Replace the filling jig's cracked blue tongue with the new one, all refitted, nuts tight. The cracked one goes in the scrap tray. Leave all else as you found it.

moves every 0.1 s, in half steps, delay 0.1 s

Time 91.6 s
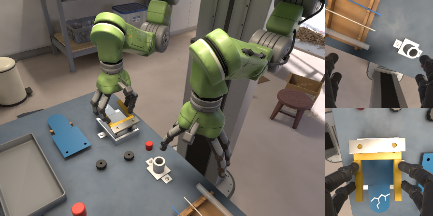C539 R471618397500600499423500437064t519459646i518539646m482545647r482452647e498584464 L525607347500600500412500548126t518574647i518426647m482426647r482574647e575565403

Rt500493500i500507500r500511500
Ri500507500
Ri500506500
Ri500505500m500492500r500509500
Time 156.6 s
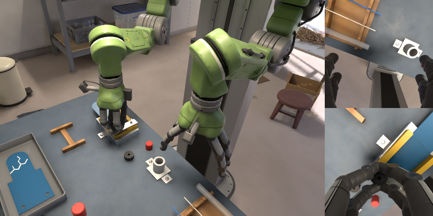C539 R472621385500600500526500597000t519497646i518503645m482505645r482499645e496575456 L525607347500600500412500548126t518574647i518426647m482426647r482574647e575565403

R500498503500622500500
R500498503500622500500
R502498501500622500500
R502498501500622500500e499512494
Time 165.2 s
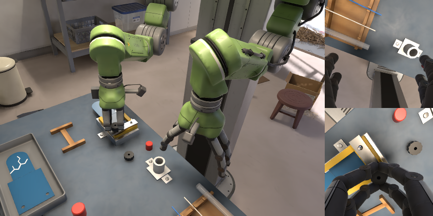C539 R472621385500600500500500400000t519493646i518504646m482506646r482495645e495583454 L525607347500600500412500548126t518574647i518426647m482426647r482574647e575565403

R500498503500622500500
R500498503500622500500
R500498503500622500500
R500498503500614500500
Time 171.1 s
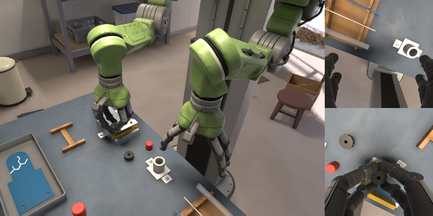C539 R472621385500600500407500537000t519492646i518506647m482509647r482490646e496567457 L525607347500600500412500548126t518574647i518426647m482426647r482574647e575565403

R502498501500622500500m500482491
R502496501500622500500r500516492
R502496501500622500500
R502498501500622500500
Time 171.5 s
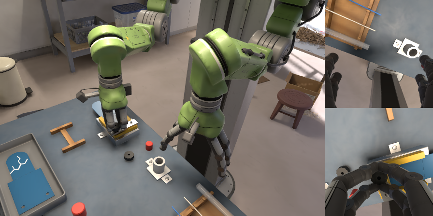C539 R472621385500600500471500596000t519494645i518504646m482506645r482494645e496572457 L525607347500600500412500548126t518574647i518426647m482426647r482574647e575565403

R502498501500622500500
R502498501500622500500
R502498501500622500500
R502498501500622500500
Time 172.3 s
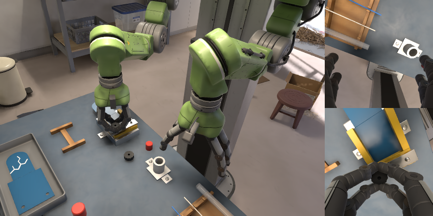C539 R472622385500600500600500509000t519494645i518504646m482504644r482496644e495581455 L525607348500600500412500548126t518574647i518426647m482426647r482574647e575565403

R502496501500622500500e500496500
R502496501500622500500e500498500
R502498501498622499500e500502500
R500498500498622499500e500502500
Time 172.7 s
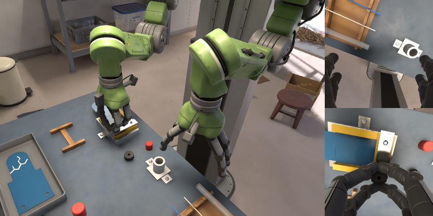C539 R472622385500600500562500421000t519494645i518504646m482503644r482496644e495582455 L525607347500600500412500548126t518574647i518426647m482426647r482574647e575565403

R500496500500622500500e500502500
R502496501500622500500e500498500
R500498500499622502500e502498501
R500498500500622500500
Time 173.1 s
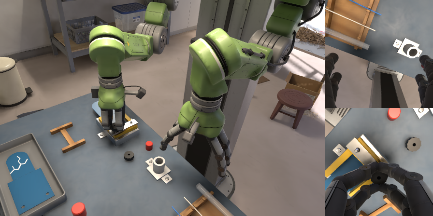C539 R472622385500600500489500401000t519494645i518504646m482503644r482496644e495582455 L525607348500600500412500548126t518574647i518426647m482426647r482574647e575565403

R502496501500622500500
R502498501500622500500e496516495
R500498500500614500500
R500496500500574500500
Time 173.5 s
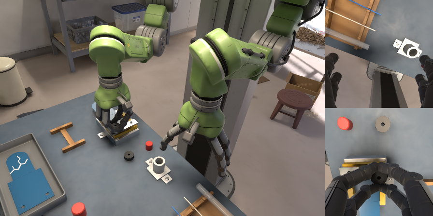C539 R472622385500600500416500445000t519493646i518504646m482503644r482496644e495584454 L525607347500600500412500548126t518574647i518426647m482426647r482574647e575565403

hold
hold
hold
Rt499510495i500484492m500489494r500512494
R500498500499490502500t499503498i500495496m500498498r500503498
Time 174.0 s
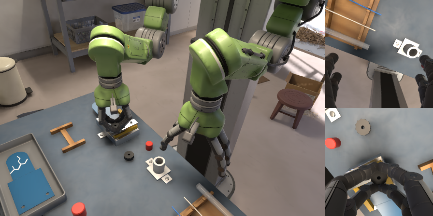C539 R472622385501600500403501475000t519493646i518504646m482503644r482496644e495585453 L525607348500600500412500548126t518574647i518426647m482426647r482574647e575565403

R502498501499452502500t500494500i500507500m500509501r500492501
R502498501500410500500t500492501i500511501m500513503r500489502
R500498500502388501500i500512501m500514503r500489502e501474506
R500498500502384501500t500496501m500512503
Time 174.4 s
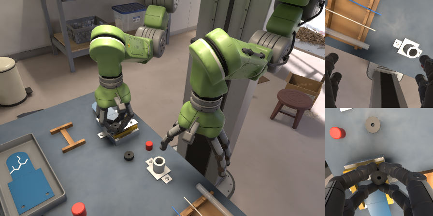C539 R472622385500600499416500446005t519488646i518509646m482507644r482490645e495584454 L525607348500600500412500548126t518574647i518426647m482426647r482574647e575565403

R502500501500384500500i500503500m500505501r500498500
R500502503500386500500m500499500
R500500503500386500500i500499500r500501500
R500498503500386500500
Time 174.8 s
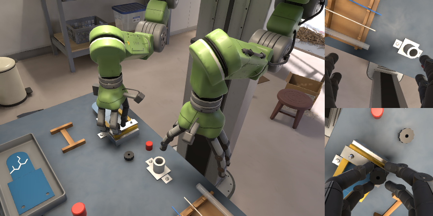C539 R472622385500600500484500401016t519485647i518517646m482517647r482484646e495580455 L525607347500600500412500548126t518574647i518426647m482426647r482574647e575565403

R500498503500386500500
R500500503500386500500
R502500501500386500500
R502498501500386500500
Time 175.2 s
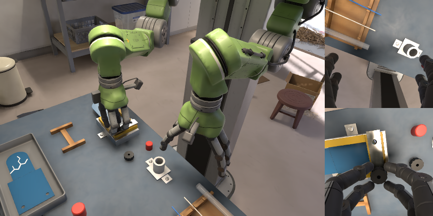C539 R472622385500600500562500422015t519485647i518516646m482516647r482484647e495576456 L525607347500600500412500548126t518574647i518426647m482426647r482574647e575565403

R502498501500386500500
R500500503500386500500
R502498501500388500500
R502498501500386500500
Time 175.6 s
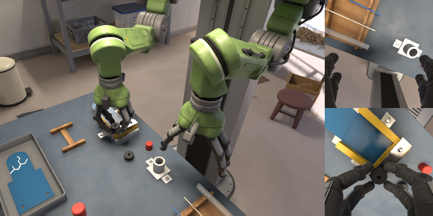C539 R472622385500600500600500493015t519485647i518516646m482515647r482484647e496573456 L525607347500600500412500548126t518574647i518426647m482426647r482574647e575565403

R502498501499386502500e500494503
R500500503498386499500e500504503
R500500503500386500500
R500498500500386500500e500500500
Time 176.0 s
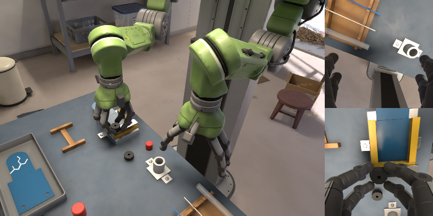C539 R472622385500600500572500569015t519485647i518516646m482515647r482484647e496571457 L525607347500600500412500548126t518574647i518426647m482426647r482574647e575565403

R502498501500386500500
R500498503500386500500e502502501
R500498503500386500500e500504503
R500500500499386502500
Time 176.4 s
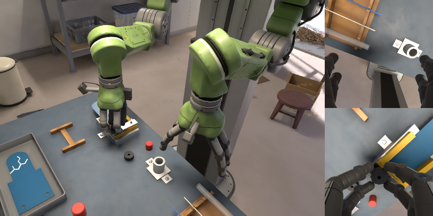C539 R472621385500600500498500600015t519485647i518516646m482515647r482484647e496570457 L525607347500600500412500548126t518574647i518426647m482426647r482574647e575565403

R502498501500386500500
R500500503500392500500
R500498503498432499500
R502500501500474500500
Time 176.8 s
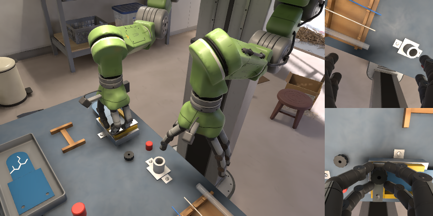C539 R472621385500600500426500567015t519485647i518516646m482515647r482484647e496568457 L525607348500600500412500548126t518574647i518426647m482426647r482574647e575565403

hold
hold
hold
hold
Rt500505500i500496500m500495500r500505500
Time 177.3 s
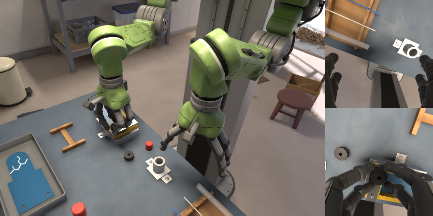C539 R472622385500600500419500558015t519485647i518516646m482515647r482484647e496568457 L525607347500600500412500548126t518574647i518426647m482426647r482574647e575565403

R500498503498502499500
Rt500505500i500496500m500495500r500505500
R500500503500502500500t500505500i500496500m500495500r500505500
R500500500500504500500t500505500i500496500m500495500r500505500
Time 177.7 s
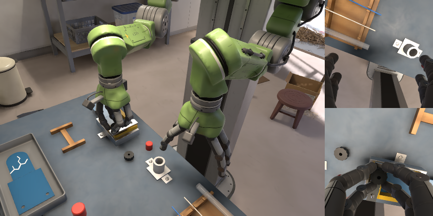C539 R472621385500600500419500559006t519490647i518512646m482511647r482489647e496568458 L525607348500600500412500548126t518574647i518426647m482426647r482574647e575565403

R500498500500510500500t500505500i500496501m500495500r500501500
R502498501500546500500t500500499i500495500m500499499
R502500501500586500500t500499499i500494500
R502500501500608500500t500507497i500493496m500491496r500510496
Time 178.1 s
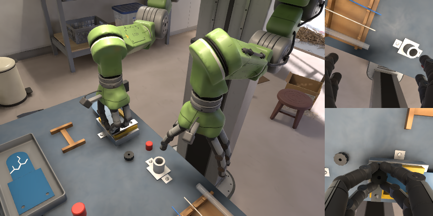C539 R472621385500600500435500576001t519492647i518509647m482509647r482490647e496569457 L525607348500600500412500548126t518574647i518426647m482426647r482574647e575565403

R502500501500612500500t500513495i500488494m500483493r500516493
R502500501500612500500t500516493i500481489m500477489r500522489
R500498500500612500500
R500498500500612500500r500518491
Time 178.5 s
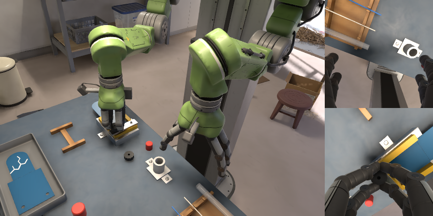C539 R472622385500600500510500599000t519496646i518507646m482506646r482495646e496573457 L525607348500600500412500548126t518574647i518426647m482426647r482574647e575565403

R500498500500612500500t499512494i500482490
R500498500500612500500
R500498500500612500500
R500498500500614500500
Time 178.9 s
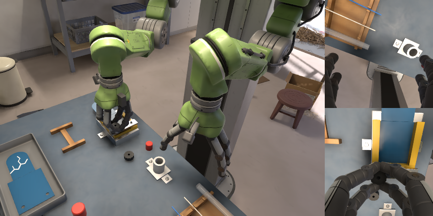C539 R472622385500600500580500561000t519496646i518507646m482506646r482495646e496578456 L525607348500600500412500548126t518574647i518426647m482426647r482574647e575565403

R500498500500612500500
R500498500500612500500
R499498502500612500500e498506496
R499498502500612500500e500498500
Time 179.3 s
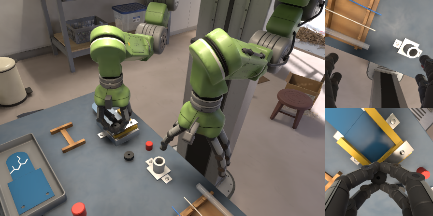C539 R472622385500600500596500473000t519496646i518507646m482506646r482495646e495582455 L525607347500600500412500548126t518574647i518426647m482426647r482574647e575565403

R499498502500612500500e500498500
R499498502500612500500e500500500
R499498502498612499500e500498500
R499498502498612499500e500498500
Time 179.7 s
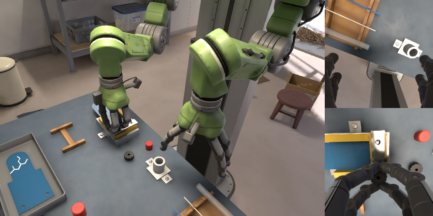C539 R472622385500600500555500417000t519497646i518507646m482506646r482495646e495582455 L525607347500600500412500548126t518574647i518426647m482426647r482574647e575565403

R500498503500606500500
R500498503500566500500
R500498503500526500500
R500498503t499510495i500484492m500483491r500515492
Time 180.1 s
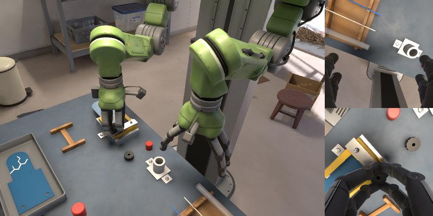C539 R472622385500600500499500400000t519497646i518507646m482506646r482495646e495583454 L525607347500600500412500548126t518574647i518426647m482426647r482574647e575565403

Rt499509496i500486494m500485493r500513494
R500498503500506500500t499508496i500487494r500512494e500492503
R500498503500540500500e500494503
R500498503500576500500t499509496i500486493r500513494e500496503 Le500502500
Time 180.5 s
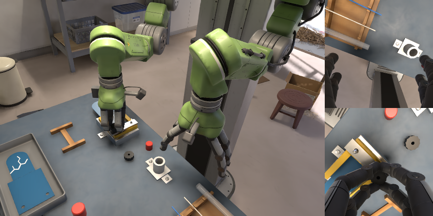C539 R472622385500600500486500401000t519496646i518507646m482507647r482495646e495582455 L525607347500600500412500548126t518574647i518426647m482426647r482574647e575565403

R500498503500596500500t499511495i500484492m500482491r500515492
R500498503500600500500t499509495i500486493m500484492r500513493
R500498503500600500500t499510495i500484492m500482491r500515492
R502498501500594500500t499512494i500482491m500480490r500517491e498512496
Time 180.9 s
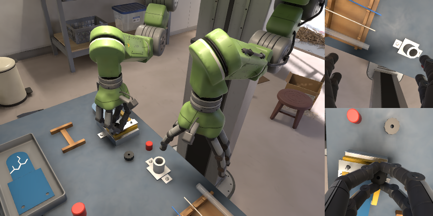C539 R472622385500600500431500427000t519496646i518507646m482506646r482495646e495583454 L525607347500600500412500548126t518574647i518426647m482426647r482574647e575565403

R502498501500560500500i500481490m500479489r500518490
R503498502500524500500
hold
R502498501
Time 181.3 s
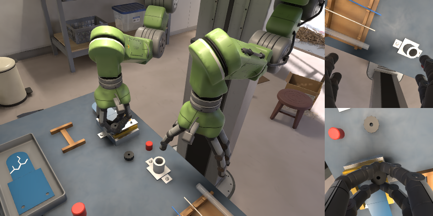C539 R472622385500600500410500457000t519497646i518507646m482506646r482495646e495585453 L525607348500600500412500548126t518574647i518426647m482426647r482574647e575565403

Rm500480490r500517491
Rt499507496i500487493m500486493r500511494
R502498501499490502500t499496499i500499498m500499498r500499499
R502498501499452502500t499489501i500507500m500508500r500490501
R503498502500410500500t499489501i500508501m500509500r500490501
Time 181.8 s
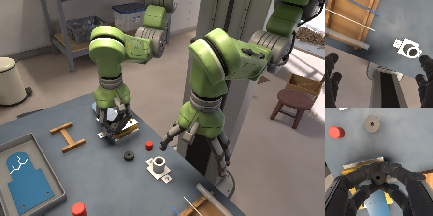C539 R472622385499600500413499450000t519495645i518508646m482507646r482493646e495585454 L525607347500600500412500548126t518574647i518426647m482426647r482574647e575565403

R502498504500388500500t499489502m500508501r500491501
R500498503500382500500t500496501
R500500503500382500500r500499500
R499500502500382500500t500501500
